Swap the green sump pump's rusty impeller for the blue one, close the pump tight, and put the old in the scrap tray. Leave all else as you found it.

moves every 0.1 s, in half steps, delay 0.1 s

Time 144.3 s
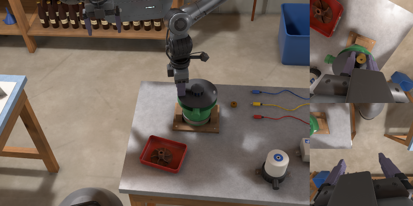C548 R440707525500600500400500493094e366640536 L506754492500600500473500596033e566663530

L500500500500388500500e496490502
L502500500500388500500
L500500500500394500466
L500500500500434500500e502508498
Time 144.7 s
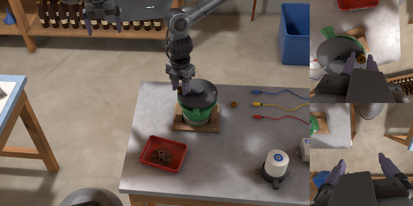C548 R440707525500600500400500493094e366640536 L506754492500600500410500544033e566664530

L500500500500478500500
hold
hold
hold
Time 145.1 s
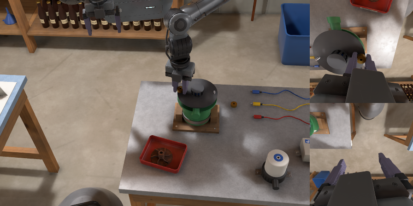C548 R440707525500600500400500493094e366640536 L506754492500600500406500535024e566663530

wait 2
L500500500500548500500
L500500500500596500500e494484504
L500500500500612500500
L500500500500612500500
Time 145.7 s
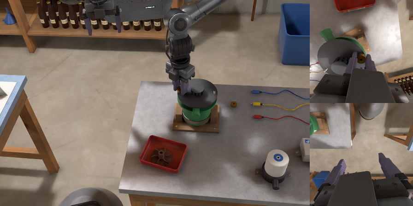C548 R440707525500600500400500493094e366640536 L506754492500600500441500581024e565661531

L500500500500612500500e490480507
L500500500500614500500
L500500500500614500500
L500500500500612500500e488478507
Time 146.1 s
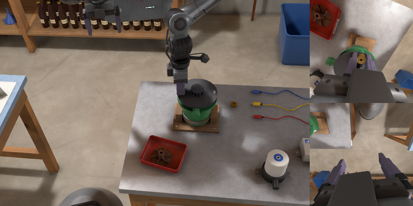C548 R440707525500600500400500493094e366640536 L506754492500600500524500597024e563657532

L500500500500612500500
L500500500500612500500
L500500500500612500500e484478507
L500500500500612500500e490488505
